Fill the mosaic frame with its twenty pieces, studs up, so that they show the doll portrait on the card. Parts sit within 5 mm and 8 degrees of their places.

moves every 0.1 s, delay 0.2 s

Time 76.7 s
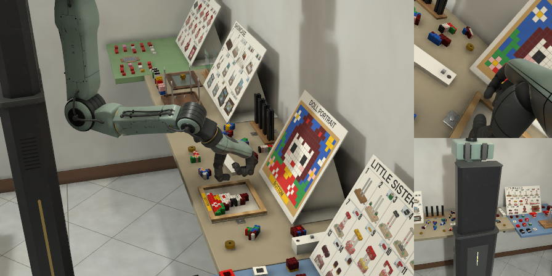C525 R512727665503600499593497536020t522529629i523583631m508552589r487548580e401676678

R489500556501487501500
R489499556502487500500
R489498556502486500500
R489498555501486501500
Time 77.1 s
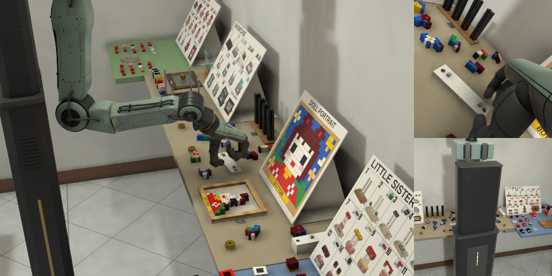C525 R507727693503600500583498555020t522529629i523583631m508552589r487548580e397675675

R489498555501486501500
R489498556502486500500
R489496556502485500500
R489496556502485501500
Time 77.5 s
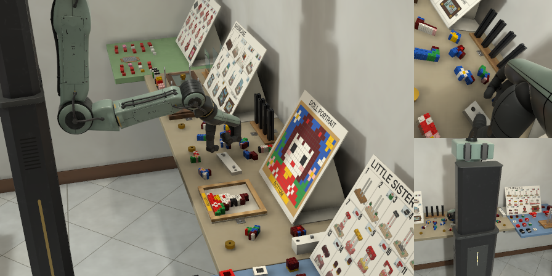C525 R502726718502600500570498572020t522529629i523583631m508552589r487548580e400676671

R489496555501485501500
R489496555501485501500
R489496553502485501500
R490496548502486500500
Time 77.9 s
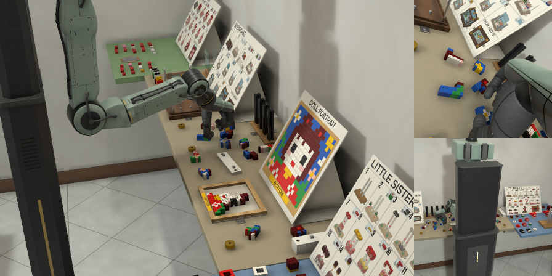C525 R498724739502600500554499584020t522529629i523583631m508552589r487548580e410676673

R492497542501488500500
R493498536501490501500
R494501528501492501500
R496506519
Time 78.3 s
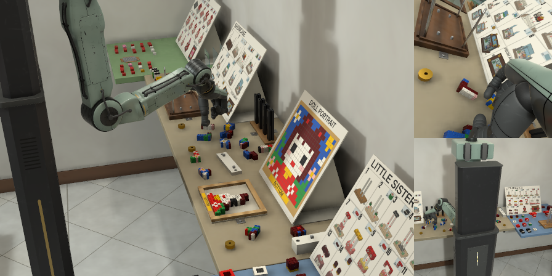C525 R494723760501600501536499593020t522529629i523583631m508552589r487548580e419676679

R498507511501499500500
hold
R500500501
hold
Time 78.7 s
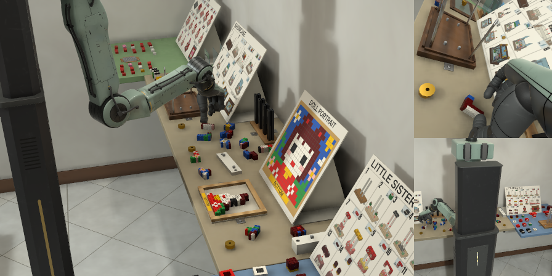C525 R492725767501600501531499595020t522529629i523583631m508552589r487548580e421676681

hold
R500506500t500504499i501496499
R500511501500499500500t500506500i501494500
R501513501t500505500
R501511500i500497500
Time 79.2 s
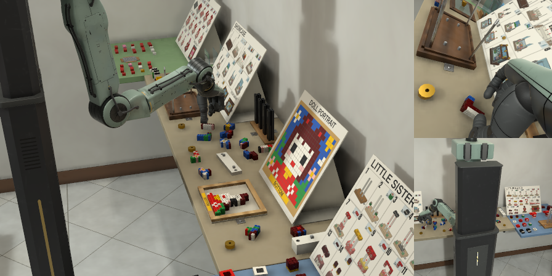C525 R492727767501600502531498595017t522531629i523581630m508552589r487548580e421676681

R500508500
R500505500t500501500
Rt500499499i500498499
R500500500t500501498i501496498m500500498r500501498
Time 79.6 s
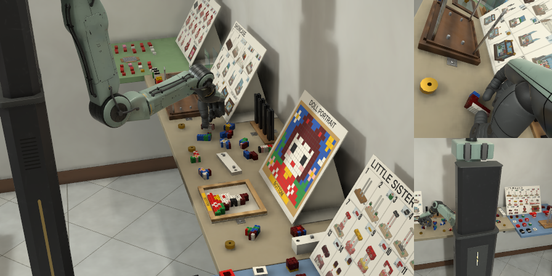C525 R493732767501600502530498595011t522535629i523577631m508552589r487548580e422676681

Rt500501500i500499500m500501500r500501500
Rt500501500i500499500
Rt500500501i500500501m500500501r500500501
Rt500504500i501496500
Rt500505500
Ri500495500
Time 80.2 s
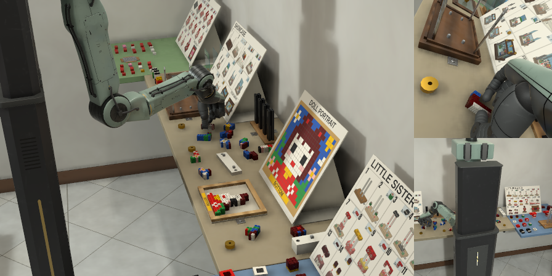C525 R493732767501600502530498595009t522536629i524575630m508553589r487549580e422676681

Ri500496501
Rt500502500i500496500
Rt500499499i500499499
Rt500502499i500498498m500500498r500500498
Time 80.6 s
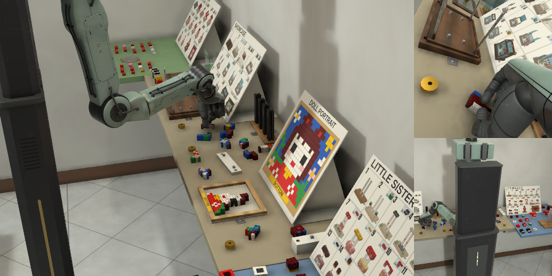C525 R493732767501600502530498595002t522540629i524570631m508552589r487549580e422676681

Rt501504497i501496497m500500496r500500496
hold
R500499500t501506498i501494498m500500496r500500497
R500492500m500500496r500500497
